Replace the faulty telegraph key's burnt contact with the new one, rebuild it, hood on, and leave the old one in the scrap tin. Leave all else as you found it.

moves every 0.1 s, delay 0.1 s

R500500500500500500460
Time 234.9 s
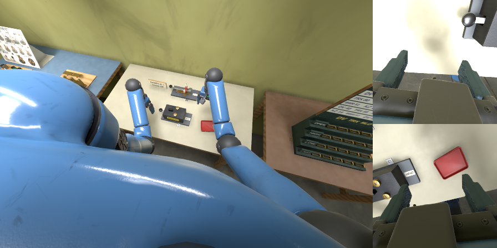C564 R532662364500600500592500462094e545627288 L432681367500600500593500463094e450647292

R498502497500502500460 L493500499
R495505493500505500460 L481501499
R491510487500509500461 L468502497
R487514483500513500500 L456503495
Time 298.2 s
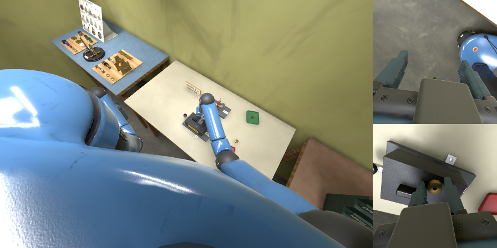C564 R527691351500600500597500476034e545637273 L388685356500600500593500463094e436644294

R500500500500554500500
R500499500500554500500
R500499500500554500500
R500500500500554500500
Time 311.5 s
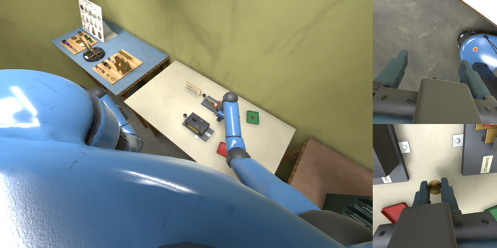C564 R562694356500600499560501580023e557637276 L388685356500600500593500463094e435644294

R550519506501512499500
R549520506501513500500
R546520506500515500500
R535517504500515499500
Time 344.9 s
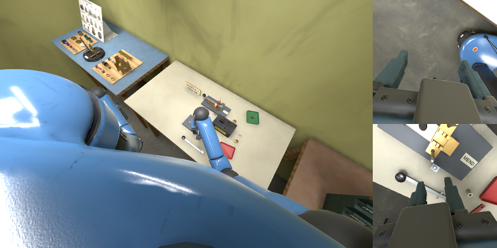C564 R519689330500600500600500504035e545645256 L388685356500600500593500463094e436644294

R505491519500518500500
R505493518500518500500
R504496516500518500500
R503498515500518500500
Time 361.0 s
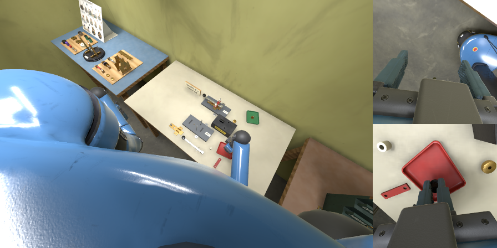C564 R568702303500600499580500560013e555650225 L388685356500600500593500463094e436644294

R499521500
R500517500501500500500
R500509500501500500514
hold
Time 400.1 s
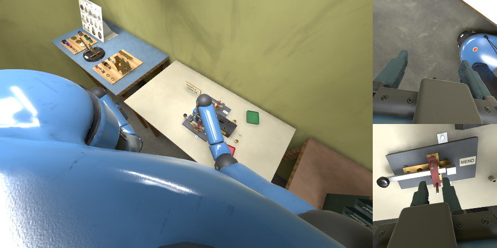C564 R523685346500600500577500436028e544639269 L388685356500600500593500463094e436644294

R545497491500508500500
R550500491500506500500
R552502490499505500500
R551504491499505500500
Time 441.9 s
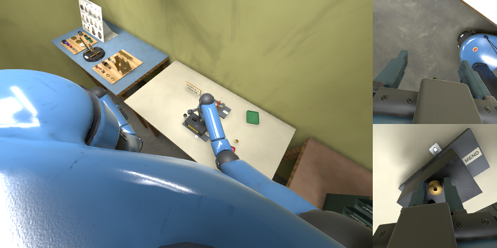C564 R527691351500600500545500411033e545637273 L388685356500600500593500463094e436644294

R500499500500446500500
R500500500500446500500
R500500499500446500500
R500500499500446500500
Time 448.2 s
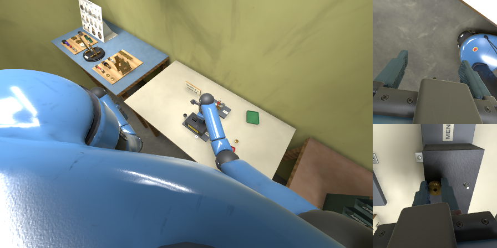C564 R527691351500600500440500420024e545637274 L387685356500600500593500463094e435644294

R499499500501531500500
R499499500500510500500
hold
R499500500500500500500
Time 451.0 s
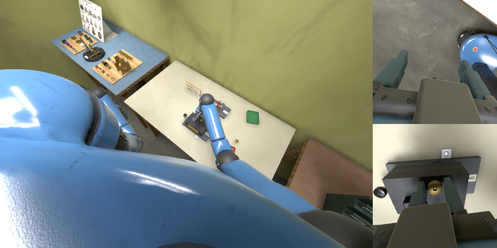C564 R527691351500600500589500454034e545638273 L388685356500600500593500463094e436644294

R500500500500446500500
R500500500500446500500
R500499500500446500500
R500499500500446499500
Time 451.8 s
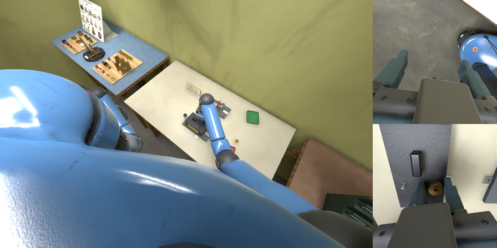C564 R527691351500600500537500593034e545637273 L388685356500600500593500463094e436644294

R500499500500446500500
R500499500500446500500
R500500500500446500500
R500500499500446500500
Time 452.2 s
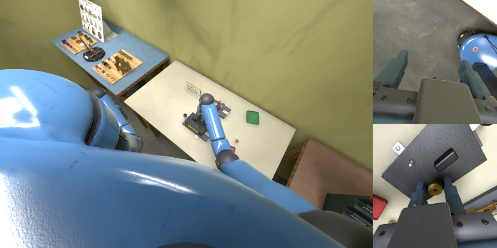C564 R527691351500600500456500590034e545637273 L388685356500600500593500463094e436644294

R500500499500446500500
R500500500500445500500
R500499500500449500500
R500499500500469500500
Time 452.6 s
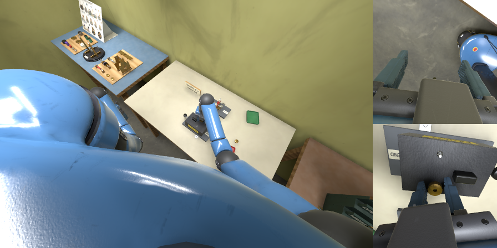C564 R527692351500600500404500527034e545637273 L388685356500600500593500463094e436644294

R500500500500490500500
hold
R501500500500500500467
hold
hold
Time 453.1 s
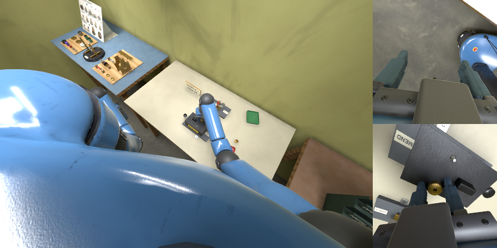C564 R527691351500600500400500499034e545637273 L388685356500600500593500463094e436644294

hold
hold
hold
hold
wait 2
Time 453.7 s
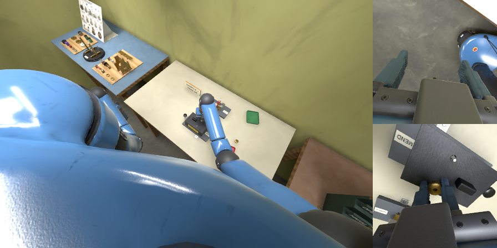C564 R527691351500600500400500499024e545637273 L388685356500600500593500463094e436644294

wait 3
R500500499500523500500
R500500499500547500500
R500500499500554500500
R500500499500554500500
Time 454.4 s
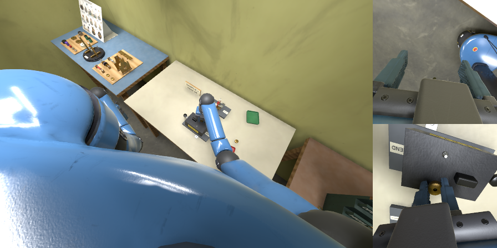C564 R527692351500600500406500534024e545637273 L388685356500600500593500463094e436644294

R500500499500554500500
R500500499500554500500
R500500499500554500500
R500500499500554500500
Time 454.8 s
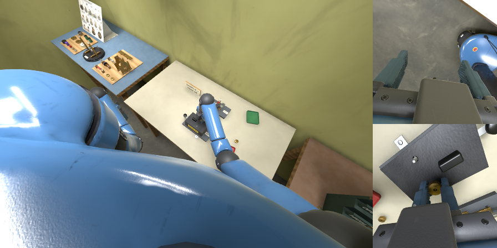C564 R527692351500600500453500588024e545637273 L388685356500600500593500463094e435644294

R500500499500554500500
R500500500500554500500
R500500500500554500500
R500500500500554500500
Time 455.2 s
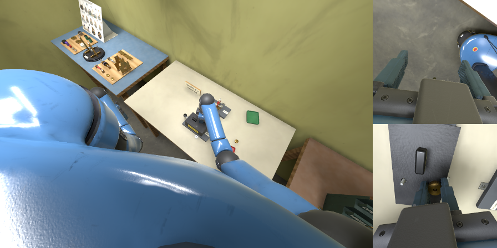C564 R527692351500600500543500590024e545637273 L388685356500600500593500463094e436644294

R500500500500554500500
R500500499500555500500
R500500499500554500500
R500500499500554500500
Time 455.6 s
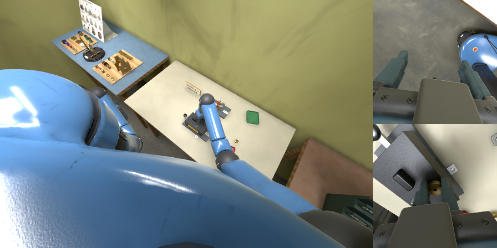C564 R527692351500600500596500529024e545637273 L388685356500600500593500463094e436644294

R500500500500554500500
R500500500500554500500
R500500500500555500500
R500500500500555500500
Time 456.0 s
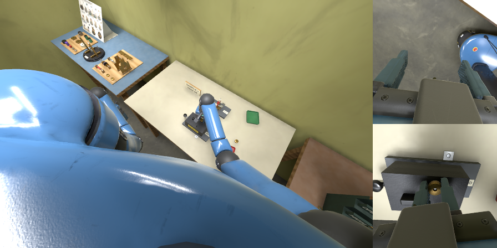C564 R527692351500600500586500449024e545637273 L388685356500600500593500463094e436644294

R500500499500554500500
R500500499500554500500
R500500499500554500500
R500500499500554500500
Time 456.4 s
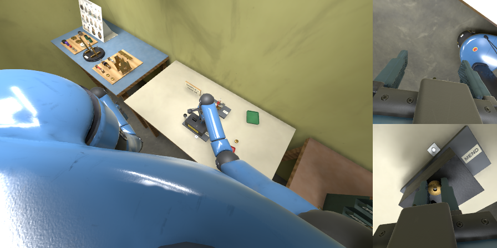C564 R527692351500600500519500402024e545637273 L388685356500600500593500463094e436644294

R500500499500554500500
R500500499500554500500
R500500499500554500500
R500500499500550500510
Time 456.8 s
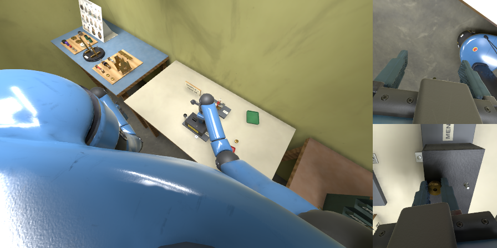C564 R527692351500600500440500420024e545637273 L388685356500600500593500463094e436644294

R500500499500531500500
R500500499500511500500
hold
hold
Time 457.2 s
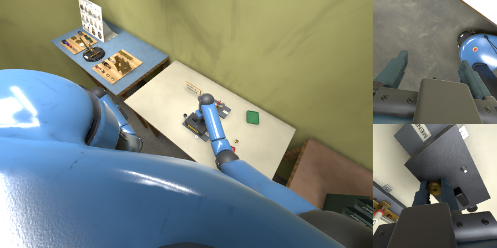C564 R527692351500600500410500457024e545637273 L388685356500600500593500463094e436644294

hold
hold
hold
R500500501500477500500
R500499500500454500500
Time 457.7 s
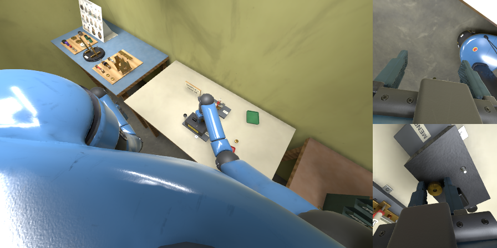C564 R527692351500600500412500453034e545637273 L388685356500600500593500463094e436644294

R500499500500446500500
R500500500500446500500
R500500500500446500500
R500500500499446500500
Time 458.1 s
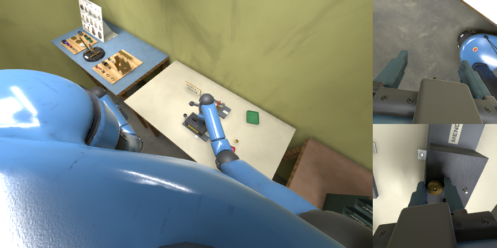C564 R527692351500600500474500403034e545637273 L388685356500600500593500463094e436644294

R500499500499446500500
R500499500500446500500
R501500499500446500500
R501500499500446500500
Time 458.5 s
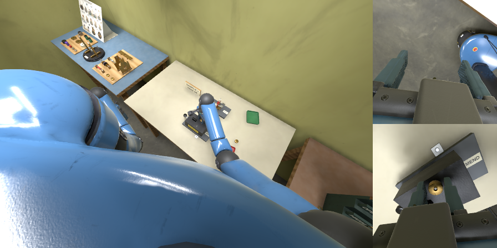C564 R527692351500600500554500416034e545637274 L388685356500600500593500463094e436644294

R500499500500446500500
R500499500499446500500
R500500500499446500500
R500500500500446500500
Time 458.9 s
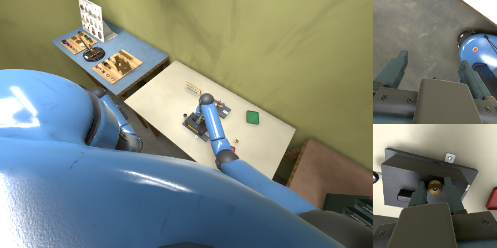C564 R527692351501600500599499484034e545637274 L388685356500600500593500463094e435644294

R500500500500446500500
R500500500500446500500
R500499500500445500500
R500499500500446500500
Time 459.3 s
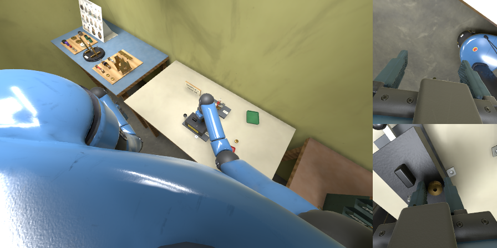C564 R527692351501600500578500562034e545637273 L388685356500600500593500463094e436644294

R500500500500446500500
R500500500500446500500
R501500500500446500500
R501499500500446500500
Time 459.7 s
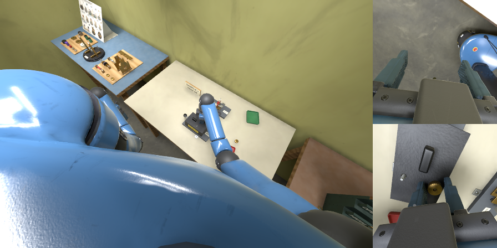C564 R527692351500600500506500600034e545637273 L388685356500600500593500463094e436644294

R500499500500446500500
R500499500500446500500
R500500500500446500500
R500500500500446500500
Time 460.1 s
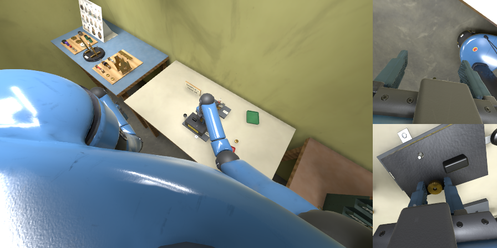C564 R528691352500600500430500572034e545637273 L388685356500600500593500463094e436644294

R500500500500446500500
R500499499500449500500
R500499499500469500500
R500500500500490500500
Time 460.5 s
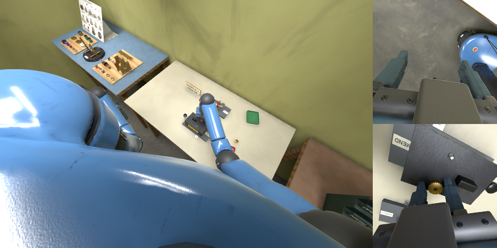C564 R528691351500600500400500503034e545637273 L388685356500600500593500463094e436644294

R500500500
R500500500500500500467
hold
hold
hold
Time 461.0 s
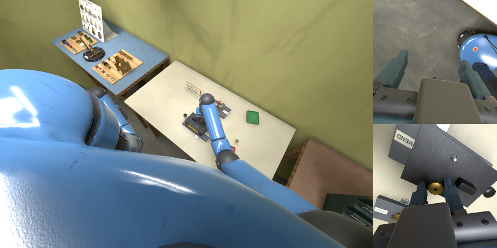C564 R527692351500600500400500499026e545637273 L388685356500600500593500463094e436644294

hold
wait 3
R501499500500521500500
R501499500500543500500
R501499500500549500500
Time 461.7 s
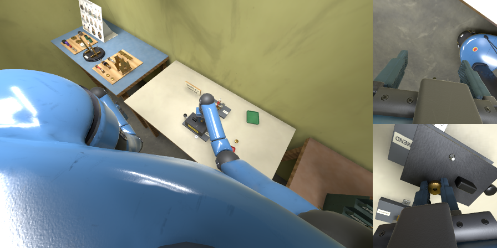C564 R527692351500600500401500513023e545637273 L388685356500600500593500463094e436644294

R500499500500549500500
R500499500500550500500
R500499500500550500500
R500499500500549500500
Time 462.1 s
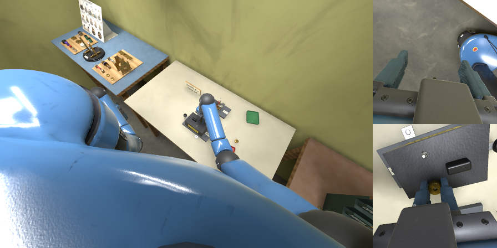C564 R527692351500600500437500578023e545637273 L388685356500600500593500463094e436644294

R500499500500549499500
R500500500500550499500
R500500500500550500500
R500500500500549500500
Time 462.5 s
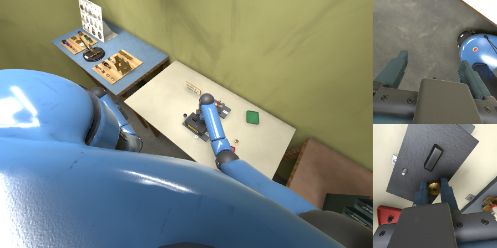C564 R527692351500600500509500600023e545637274 L388685356500600500593500463094e435644294

R500500501500549500500
R500500501500550500500
R500500501500550500500
R500500501500550500500
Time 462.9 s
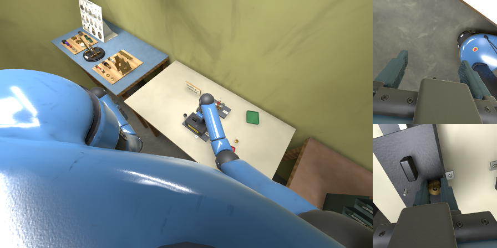C564 R527692351500600500575500566023e545637274 L388685356500600500593500463094e436644295

R500500501500549500500
R501500501500549499500
R501500501500550499500
R501500501500550500500
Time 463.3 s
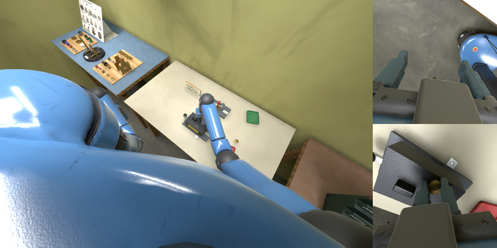C564 R527692351500600499600500496023e545637274 L388685356500600500593500463094e436644294

R501500501501547500500
R501500501501529499500
R501500501500511499500
R501500500500503500500
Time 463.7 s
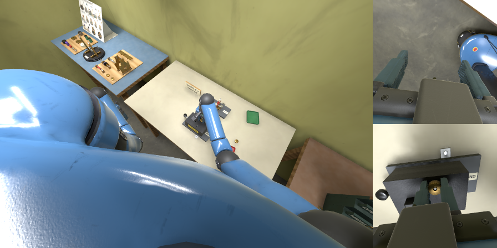C564 R527692351500600500580500439023e545637274 L388685356500600500593500463094e436644294

hold
hold
R501500500500501500513
hold
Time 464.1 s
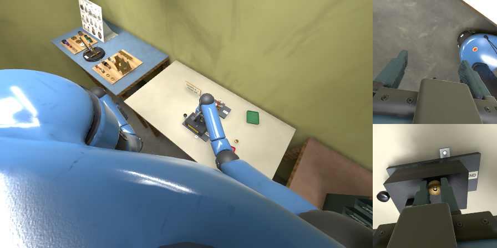C564 R528692351500600500578499438023e545637274 L388685356500600500593500463094e436644294

hold
hold
hold
hold
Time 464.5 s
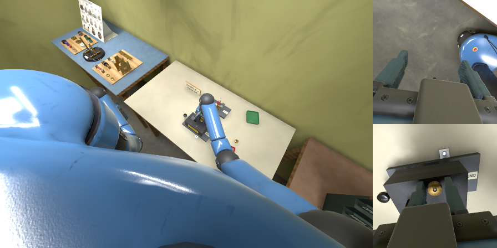C564 R528692351500600499578499437036e545637274 L388685356500600500593500463094e435644294

R499486500
R502474499500499500500
R513482493500493500503
R527497486500488500500
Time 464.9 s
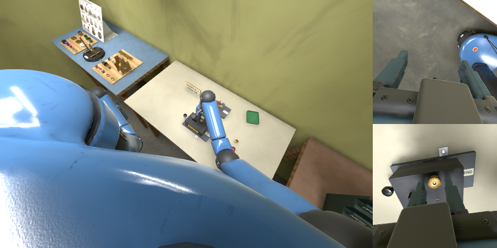C564 R529685351500600500579500439036e545637274 L388685356500600500593500463094e436644294

R538506480500487500500
R545510477500489500500
R548513476500490500500
R547514476500491500500
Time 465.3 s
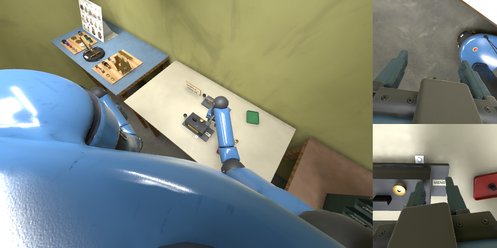C564 R546688342500600500589500454039e551642265 L388685356500600500593500463094e435644294

R546515476500492500500
R546515476499491499500
R546516476499491499500
R546517477500491499500
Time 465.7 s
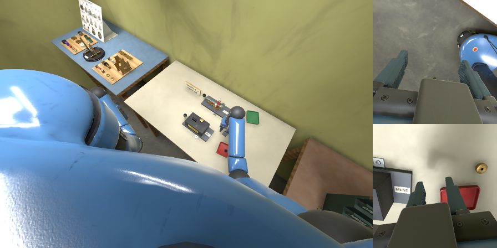C564 R567695331500600499595500467039e557646254 L388685356500600500593500463094e436644294

R545517477500490499500
R542517478500489500500
R530515484500489500500
R518511492500491499500
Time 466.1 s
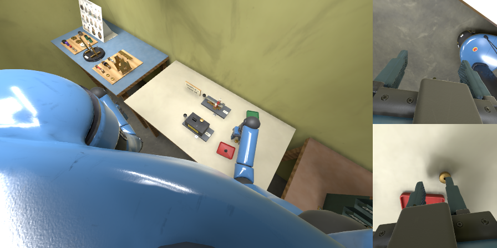C564 R586702321499600500598501483039e561648246 L388685356500600500593500463094e435644294

R508505497500495499500
R501501499
R499500500
hold
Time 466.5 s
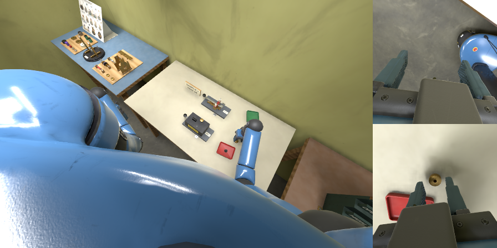C564 R589705320500600500599500489039e561648245 L388685356500600500593500463094e436644294

R500501500
R500511499
R500520499
R500517500
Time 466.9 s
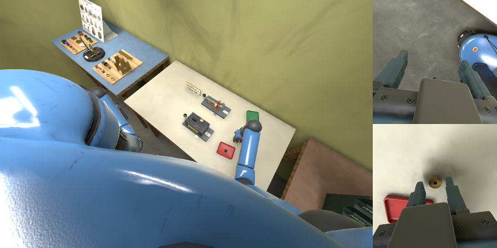C564 R589708320500600500599500489039e561648245 L388685356500600500593500463094e435644294

R501509500
R500503500
hold
hold
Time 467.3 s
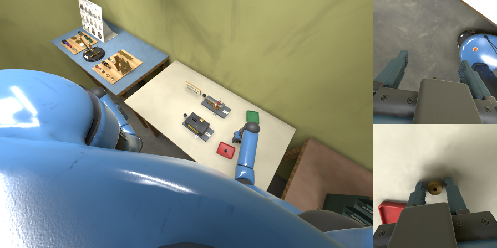C564 R589712320500600500599500489039e561648245 L388685356500600500593500463094e436644294

R500500500500499500462
hold
hold
hold
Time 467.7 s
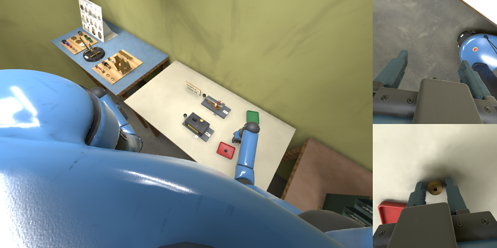C564 R589712320500600500600500490039e561648245 L388685356500600500593500463094e435644294

hold
hold
hold
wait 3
R500496500
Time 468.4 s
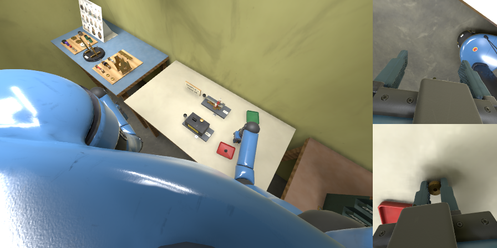C564 R589712320500600500599500490023e561648245 L388685356500600500593500463094e435644294

R500493500500499500500
R498493500500493500500
R496493501500487500500
R492491502500483500500
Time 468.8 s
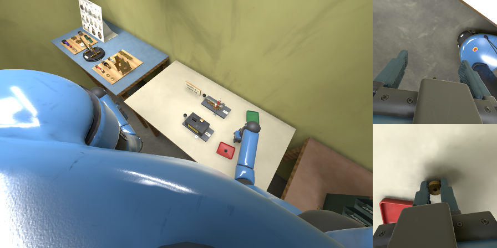C564 R589710320500600500600500495023e561648245 L388685356500600500593500463094e435644294

R487490504500481500500
R482489505500481500500
R478488506500481500500
R474488507500481500500
